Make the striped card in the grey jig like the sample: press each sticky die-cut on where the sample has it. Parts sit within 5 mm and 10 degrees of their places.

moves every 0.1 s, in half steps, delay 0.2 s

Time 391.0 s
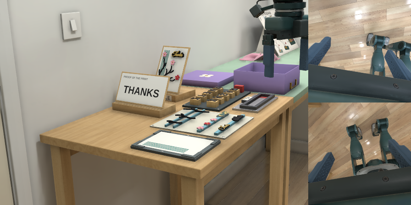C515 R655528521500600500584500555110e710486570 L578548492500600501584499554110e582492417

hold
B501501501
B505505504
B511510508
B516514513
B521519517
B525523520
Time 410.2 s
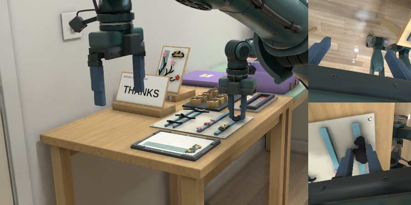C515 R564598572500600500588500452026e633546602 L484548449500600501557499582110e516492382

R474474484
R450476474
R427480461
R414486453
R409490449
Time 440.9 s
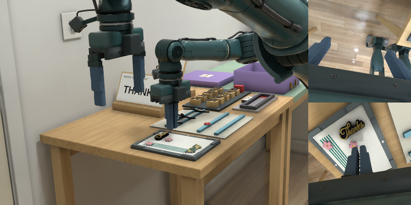C515 R513590535500600500575500566013e576542580 L484548449500600501557499582110e516492382

R569494566499486497500
R569500566501486498500
R564506559501486498500
R552508549500488500500
R537510536500490500500
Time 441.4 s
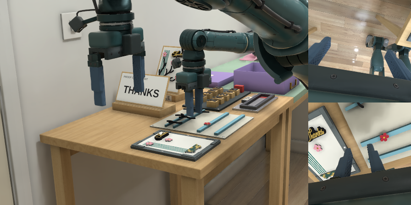C515 R531588552499600500566500575031e595542595 L484548449500600501557499582110e516492382

R523510521501494498500
R511506509
hold
hold
hold
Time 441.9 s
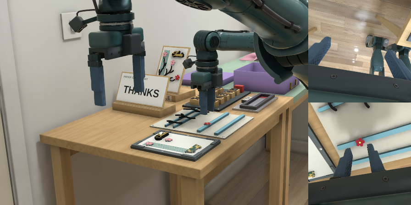C515 R539590559500600500561500579031e602543598 L484548449500600501557499582110e516492382

R499514502
R498530504
R498536504500502500500
R499534502e504506500
R500526500
R500520500
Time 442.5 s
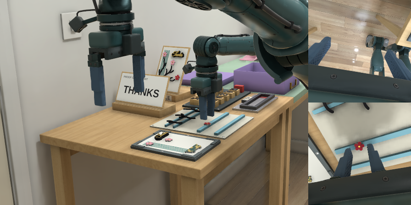C515 R538595559500600500562500578031e603545597 L484548449500600501557499582110e516492382

R500512500
hold
R500502500
R500502500500500500469
hold
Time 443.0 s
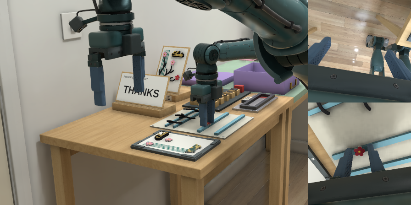C515 R538599559500600500562500578031e603546597 L484548449500600501557499582110e516492382

hold
hold
R500498500
R500488500
R500476500500502500500
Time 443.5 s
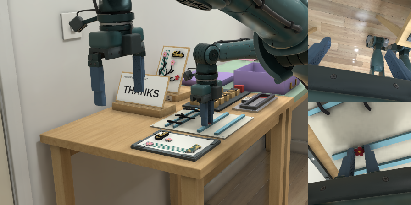C515 R538599559500600500562500578020e603546597 L484548449500600501557499582110e516492382

R498472495500508500500
R495474487500514500500
R489476475500522500500
R484480467500530500500
R481486459500534500500
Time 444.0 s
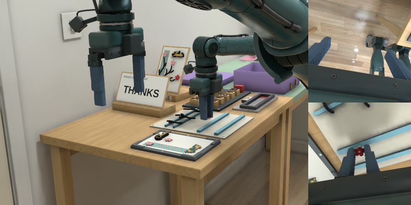C515 R537593556500600500570500572020e601544597 L484548449500600501557499582110e516492382

R480490456500534500500
R480496456499534502500
R480500456499534502500
R482504457500534500500
R483508455500534500500
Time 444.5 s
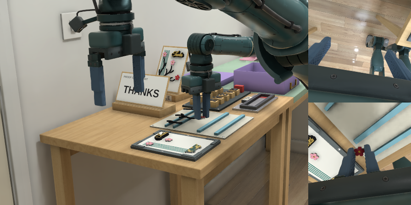C515 R532590545500600500589500546020e591546591 L484548449500600501557499582110e516492382

R480510456500534500500
R482512457500534500500
R484512462500532500500e474506475
R486512468499530502500
R489510475499524502500
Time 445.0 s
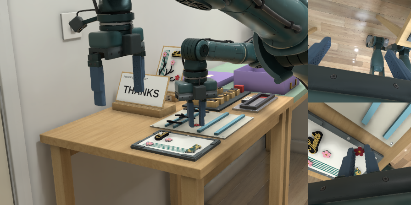C515 R527593533500600500599500516020e583550583 L484548449500600501557499582110e516492382

R494510484500516500500
hold
hold
hold
hold
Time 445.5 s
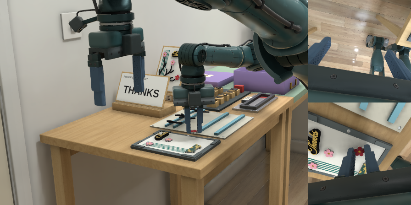C515 R526595530500600500600500503020e581551580 L484548449500600501557499582110e516492382

R499512502
R499524502
R499526502
R502520501
R502512501
R500506500500500500510
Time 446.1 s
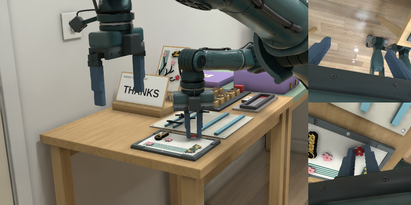C515 R526599530500600500600500503020e582553580 L484548449500600501557499582110e516492382

R498502499500500500506
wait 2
R500500500
R500494500
R500488500
R500488500
